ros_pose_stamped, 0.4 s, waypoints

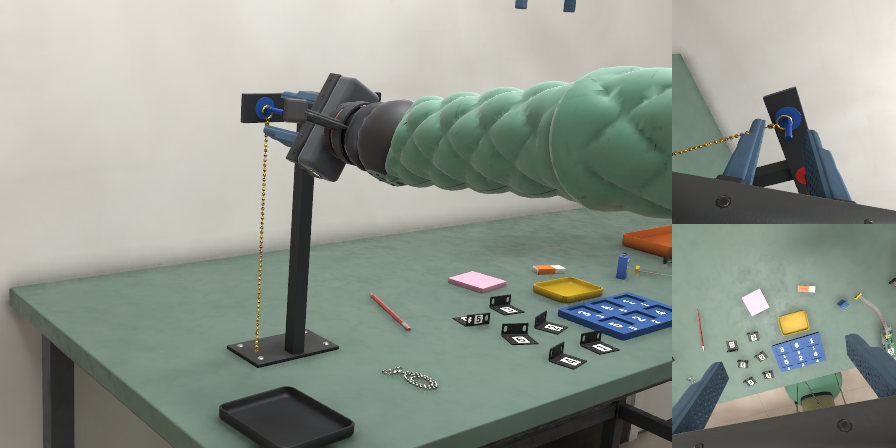R 922 60 504, 0 0 -100, 0 -100 0, 110. L 688 722 346, 100 8 0, 5 -51 86, 36. Camera -251 1274 482, 80 -55 -24, -55 -83 6
right_pose: {position: {x: 0.9220, y: 0.0595, z: 0.5045}, orientation: {x: 1.000, y: 0.000, z: -0.001, w: 0.001}}
right_gripper: {position: 0.1100}
left_pose: {position: {x: 0.6875, y: 0.7223, z: 0.3457}, orientation: {x: 0.600, y: 0.376, z: 0.628, w: 0.323}}
left_gripper: {position: 0.0356}

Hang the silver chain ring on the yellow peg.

right_pose: {position: {x: 0.9206, y: 0.0583, z: 0.5056}, orientation: {x: 1.000, y: 0.000, z: -0.001, w: 0.001}}
left_pose: {position: {x: 0.6515, y: 0.7039, z: 0.3247}, orientation: {x: 0.615, y: 0.438, z: 0.565, w: 0.332}}
left_gripper: {position: 0.0295}
